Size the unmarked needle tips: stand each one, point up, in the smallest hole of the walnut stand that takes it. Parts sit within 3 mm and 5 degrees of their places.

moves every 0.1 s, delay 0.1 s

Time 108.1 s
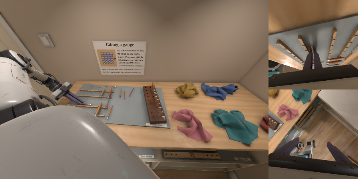C541 R587557220507599513551508414128e593505138 L402632360564576491515500599007e396536319 E542541

L505479500507508492500
L508478500508511489500
L510478500508512489500
L514479500509512490500
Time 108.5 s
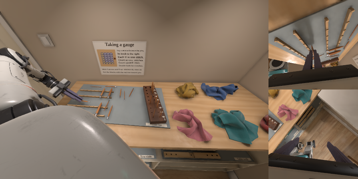C541 R587557220507599513551508414128e593505138 L405623360571569489527487595007e396534319 E542541

L516479500509513490500
L518479500509514491500
L519480501509514492500
L521480501508514492500
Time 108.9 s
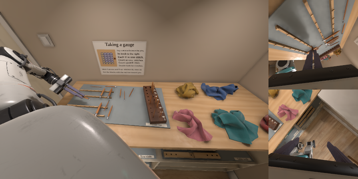C541 R587557220507599513551508414128e593505138 L412614360577561483543469585007e396534319 E542541

L523481500508514493500
L525482500509514494500
L526482500510514494500
L528483500510514494500
